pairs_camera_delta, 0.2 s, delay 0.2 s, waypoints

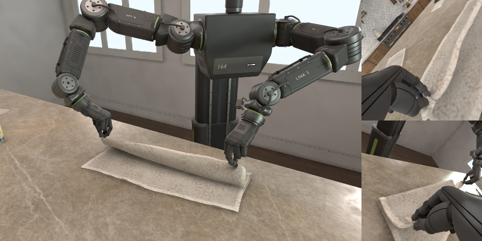R -267 45 950, 2 92 39, 100 -2 1, 0, tips 10 32 105, 20 39 105, 5 44 106, -9 36 47, -18 35 43. L 151 112 776, 2 92 39, 77 -26 58, 0, tips 12 -36 103, 20 -45 105, 5 -46 105, -9 -36 47, -18 -35 43. Camera 1404, -1 -92 -39

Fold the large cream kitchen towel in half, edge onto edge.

R: position x=-23 y=+57 z=-14 rotation rx=+0.1 ry=+16.1 rz=+7.3 thumb thumb_x=+11 thumb_y=+47 thumb_z=-32 index index_x=-9 index_y=-21 index_z=-13 middle middle_x=-3 middle_y=-23 middle_z=-16 ring ring_x=+0 ring_y=+0 ring_z=+0 little little_x=+1 little_y=-1 little_z=+1 | L: position x=-20 y=+58 z=-16 rotation rx=-0.6 ry=-16.8 rz=-7.1 thumb thumb_x=+8 thumb_y=-36 thumb_z=-25 index index_x=-5 index_y=+21 index_z=-12 middle middle_x=-2 middle_y=+22 middle_z=-14 ring ring_x=+0 ring_y=+1 ring_z=+0 little little_x=+0 little_y=+0 little_z=+0
